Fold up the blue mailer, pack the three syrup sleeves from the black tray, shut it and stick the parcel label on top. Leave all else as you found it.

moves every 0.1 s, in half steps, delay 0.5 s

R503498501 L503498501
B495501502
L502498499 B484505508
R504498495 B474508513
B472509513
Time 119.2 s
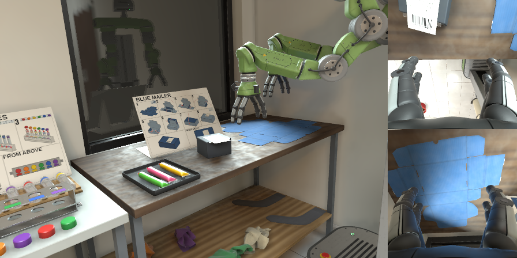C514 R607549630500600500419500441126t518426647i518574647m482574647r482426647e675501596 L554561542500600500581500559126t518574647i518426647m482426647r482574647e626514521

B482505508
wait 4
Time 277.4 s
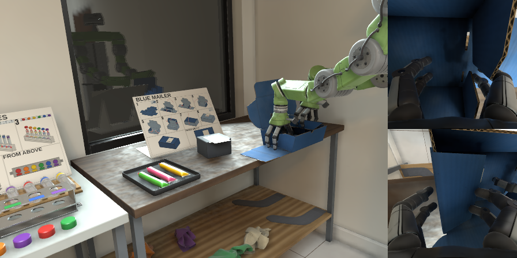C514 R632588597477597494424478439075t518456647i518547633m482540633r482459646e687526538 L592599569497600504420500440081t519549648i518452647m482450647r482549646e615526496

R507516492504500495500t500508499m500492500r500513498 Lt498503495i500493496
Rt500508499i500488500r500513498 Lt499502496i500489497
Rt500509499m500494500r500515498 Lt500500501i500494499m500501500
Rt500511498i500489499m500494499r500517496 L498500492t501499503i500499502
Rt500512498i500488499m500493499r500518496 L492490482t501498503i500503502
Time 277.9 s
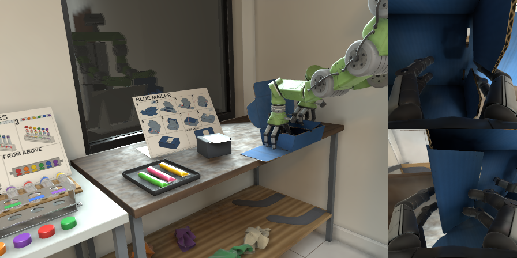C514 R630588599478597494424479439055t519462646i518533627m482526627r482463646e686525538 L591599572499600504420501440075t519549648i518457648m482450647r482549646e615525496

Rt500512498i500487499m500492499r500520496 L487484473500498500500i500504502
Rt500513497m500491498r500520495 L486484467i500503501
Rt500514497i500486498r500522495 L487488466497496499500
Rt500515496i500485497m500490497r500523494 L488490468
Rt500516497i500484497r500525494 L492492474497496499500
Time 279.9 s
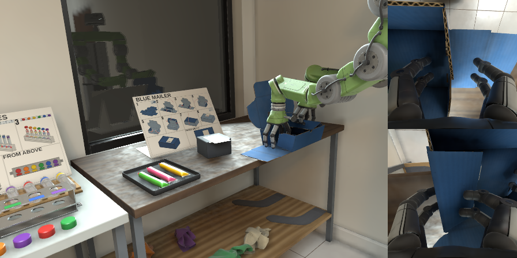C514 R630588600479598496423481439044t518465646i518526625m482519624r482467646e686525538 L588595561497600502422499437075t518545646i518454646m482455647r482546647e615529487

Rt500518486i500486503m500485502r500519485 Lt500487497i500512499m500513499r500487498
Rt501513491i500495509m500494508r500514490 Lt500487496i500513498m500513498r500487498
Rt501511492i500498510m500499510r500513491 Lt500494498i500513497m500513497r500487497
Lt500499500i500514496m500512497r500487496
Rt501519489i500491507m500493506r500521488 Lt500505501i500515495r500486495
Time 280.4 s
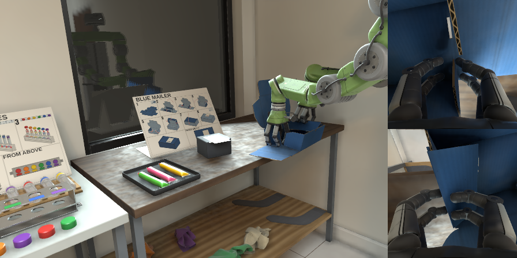C514 R631587600480598497423483439006t518479632i518502615m482501615r482485629e686525538 L588595561497600502422499437016t518509645i518477646m482478646r482522646e615529487

Lt500507501i500513495
Rt501520489i500490506m500492505r500522486 Lt500507500i500509496m500506497
Rt500521487i500490504m500492502r500523484 Lt500503500i500506497m500508496
Rt500522486i500490503m500492501r500524483
Rt501522485i500490502m500491500r500525482 L501502506499502498500
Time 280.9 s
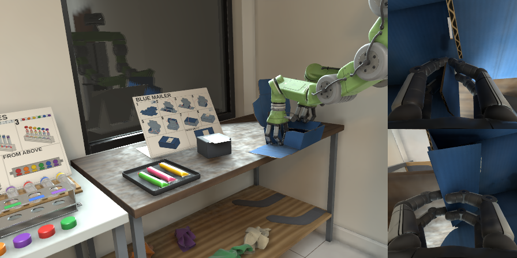C514 R630587600481598498423483438002t517479631i518497615m482495615r482484629e686525538 L587595561497600502422499437000t518499643i518488645m482496643r482513646e615529487

R502534492495502503500 L497502511499504498500t500495500m500503499
R503534494495504503500t501522485i500489502m500494500r500525481 L497500518501506497500m500504498
R502532492497506502500 L494500522502508499500m500505497
R502532492498510501500t499522485i500492506m500496502r500524481 L492502523503510498500i500508496m500507495
R500532493500510500500 L490506527504512495500m500507495
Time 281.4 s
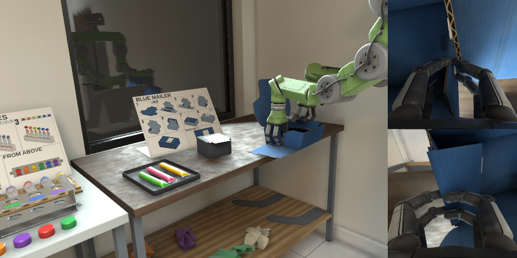C514 R630586600481598498423484439000t517479633i518495617m482492618r482484631e686525538 L587595560497600502422499437000t518506643i518491645m482498643r482513646e615529487

R499532494500510500500 L491508528504512495500m500508495
R497534495501508497500 L493512527506512494500
R498534492501508497500t499521485i500493506m500497502r500524480 L496512525505510493500
R498536492501508497500 L498510520505508493500
L498508517504506495500
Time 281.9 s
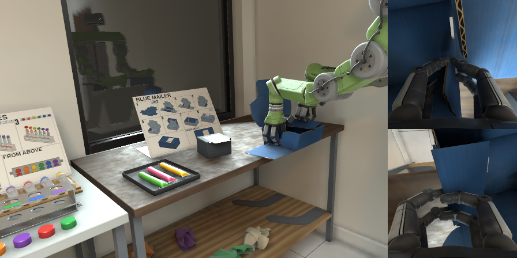C514 R631586601481598500419485443000t520483632i518491613m482484615r482489630e686525538 L586596564498600503419500441000t518502644i518489645m482498642r482514646e614528491

R499536494500502500500 L503516510
L507520505m500498502
Ri500494504m500497503 L508520502m500497503
L506520503498504497500m500496503
Lt500497498
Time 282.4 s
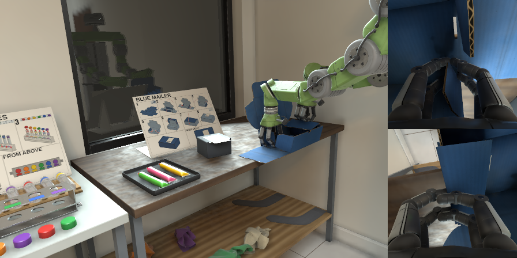C514 R631586602485599504415489449000t520488631i518485613m482482614r482493629e685525537 L583599569502600506415505447000t518502644i518489645m482500641r482517647e610525495

Lt500496497m500500499
R498538492496498505500t499513491i500497502m500498501r500516489 Lm500502499
R499536491493494511500t500502498i500500501m500499500r500503498
R501534490488492516500t500499500i500501500m500501500r500500499
R502534487487490517500t500498500i500502501m500502501r500499500
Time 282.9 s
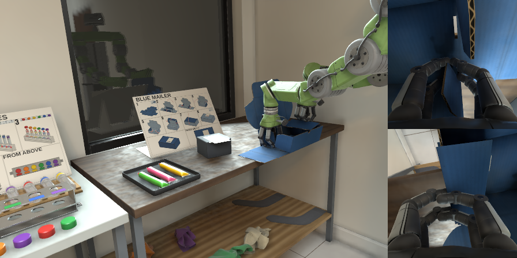C514 R631586602486599504415490449000t520488632i518485613m482481614r482493630e685525538 L583600569501600507415505448000t518502644i518489645m482497643r482516646e610525495

R505532488487488517500t500499501i500503503m500503502
R505530488486488515500t500498500i500503504m500504503r500499500
R506528487486488515500t500494500i500515511m500519510r500495499
R508528486486488515500t499488500i500528517m500537516r500488499 L507518500t500499500m500502497
R508526486484488516500t499486499i500538517m500547516r500482499 Lm500504496
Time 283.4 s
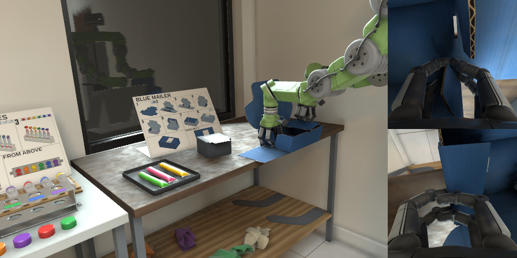C514 R631586601479598498418481447000t519486631i518486611m482481613r482490630e686525539 L583600569502600507415505448000t518501643i518489644m482498643r482516645e610525495

R503524485484488516500t499486502i500552516m500557510r500482502 Lt500499500m500505495
R498522485486490512500t500487508i500561515m500557510r500484508 Lm500507496
R491514489t500492507i500552508m500546506r500491506 Lm500508496
R489512488t500497503i500543506m500519506 Lt500497499m500503500
R490512490t500501498i500517503m500492503 Lt500499500m500497503
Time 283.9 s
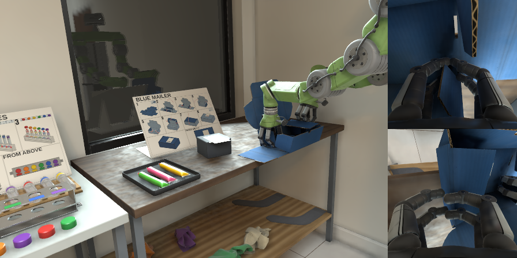C514 R631586600467593485427464442006t519477632i518499616m482500620r482482630e688524542 L583600570502600507415505448000t518502643i518489644m482497642r482515645e610525495

R494506494503500501500t500501498i500504501m500484501
R498506497i500496500m500482501
R500510496i500482500m500481500
R501512497i500478499m500479499
R501512497500500496500i500480499m500477499
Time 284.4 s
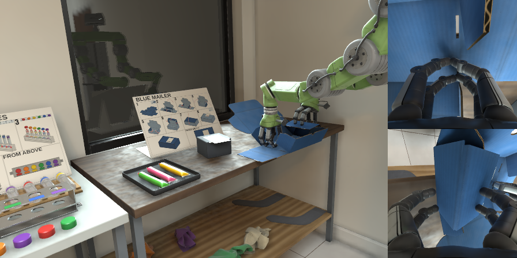C514 R630590597461589475433455441081t518463638i518559637m482554636r482464636e689524544 L583600570502600507415505448000t519502643i518490644m482501640r482513645e610525495

R504512500501500495500i500479499m500476498
Ri500479498m500477497
R508516502i500478497m500476496
R507520500i500479497m500478496
R508524498501500495500i500480497m500480496
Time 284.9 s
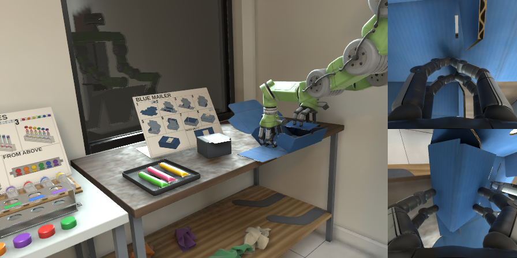C514 R629590596460588476434454441073t518464636i518552637m482548637r482464636e689525543 L583600570503600507415506448000t519501643i518490644m482498642r482511645e610525495

Ri500480498 Lt499499500
Ri500480498
Ri500480498m500484498
Ri500480498 Lt500500501
Ri500480498m500487499 Lt501499501
